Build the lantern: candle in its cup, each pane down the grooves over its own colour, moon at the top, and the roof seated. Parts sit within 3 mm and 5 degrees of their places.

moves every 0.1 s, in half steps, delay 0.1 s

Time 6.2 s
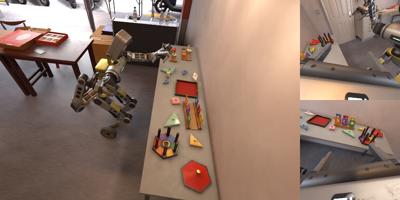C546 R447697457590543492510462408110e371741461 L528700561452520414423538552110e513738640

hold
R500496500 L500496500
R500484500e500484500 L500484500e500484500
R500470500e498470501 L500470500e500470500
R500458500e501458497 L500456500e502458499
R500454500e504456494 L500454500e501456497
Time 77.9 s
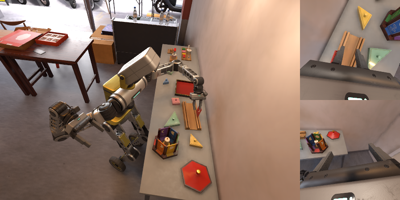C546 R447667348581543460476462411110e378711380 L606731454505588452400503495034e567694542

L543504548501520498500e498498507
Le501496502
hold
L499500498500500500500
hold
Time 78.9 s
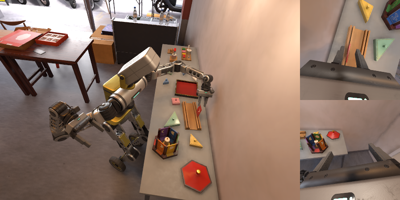C546 R448667348581543460476462411110e378711381 L614731459491588453400492505034e570694537

hold
hold
L496534501
L492566500502500499483
L492564500
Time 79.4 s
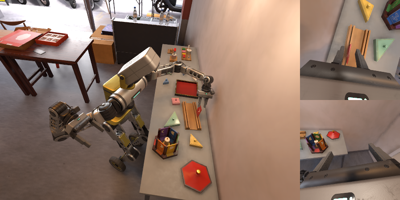C546 R447667348581543460476462411110e378711381 L613738459491588453400492504034e569696538

L496540501
L501520502
L500508500
hold
L500498500499500498483
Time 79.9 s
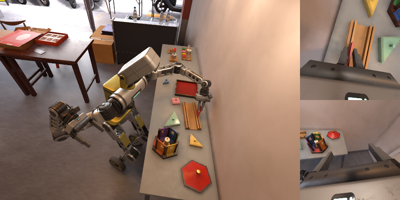C546 R448667348581543460476462411110e378711381 L613744459491588453400492504017e569698538

hold
L500494500
L502464499
L504430499
Re500498500 L501404498e505464490
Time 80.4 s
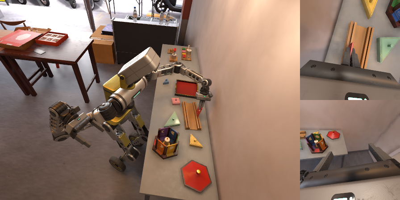C546 R448667348581543460476462411110e378711381 L613736459492588453400493504003e569696538

L496394495500502500500
L483392486
L468400476500504500500
L449418461499504498500
L433436449499506498500
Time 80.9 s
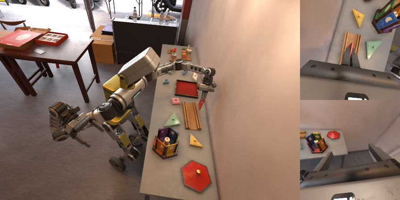C546 R448667348581543460476462411110e378710381 L607710454492588453400494507003e571687534

L420460441499506498500
L413478434499506498500e505484482
L411496433e507484475
L411502433500504500500
L411506433500506500500
